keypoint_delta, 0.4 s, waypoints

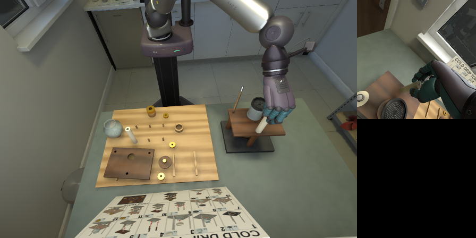R 274 427 306, 0 100 2, 22 2 -98, 14, tips 15 30 125, 21 59 126, 3 60 126, -10 40 66, -22 39 60. Base. Camera 662, -4 82 58, 100 5 0

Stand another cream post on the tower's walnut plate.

R500474499495500523505501479t500490500i501514500m501512500r500500500l500500500 B500500500
